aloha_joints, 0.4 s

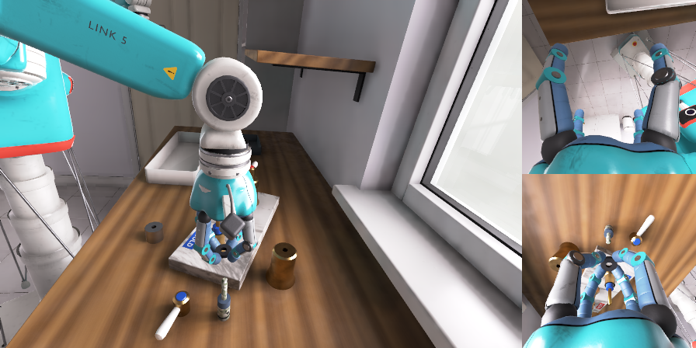R joints 82 124 -110 83 114 -69 -137, 207 -741 123, 0 -1 -100, -25 97 -1, 17, tips 0 -16 122, 15 0 123, 0 14 123, -14 0 123. L joints 108 42 -70 95 -68 98 -11, 412 74 299, 0 0 -100, 0 -100 0, 126, tips 0 73 123, 73 0 123, 0 -73 123, -73 0 123. Torso joints 403. Base. Camera 46 -966 379, 63 64 -44, 74 -67 9
[1.889, 0.737, -1.221, 1.663, -1.181, 1.706, -0.198, 1.00, 0.000, 0.073, 0.123, 0.073, 0.000, 0.123, 0.000, -0.073, 0.123, -0.073, 0.000, 0.123, 1.432, 2.159, -1.924, 1.449, 1.982, -1.199, -2.387, 0.13, 0.000, -0.016, 0.122, 0.015, 0.000, 0.123, 0.000, 0.014, 0.123, -0.014, 0.000, 0.123, 0.403, 0.000, 0.000, 0.000]

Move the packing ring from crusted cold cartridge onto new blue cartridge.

[1.888, 0.736, -1.221, 1.663, -1.182, 1.705, -0.198, 1.00, 0.000, 0.073, 0.123, 0.073, 0.000, 0.123, 0.000, -0.073, 0.123, -0.073, 0.000, 0.123, 1.491, 2.186, -1.780, 1.721, 1.859, -1.303, -2.068, 0.02, 0.000, -0.008, 0.118, 0.001, 0.000, 0.116, 0.000, 0.002, 0.116, 0.000, 0.000, 0.116, 0.404, 0.000, 0.000, 0.000]
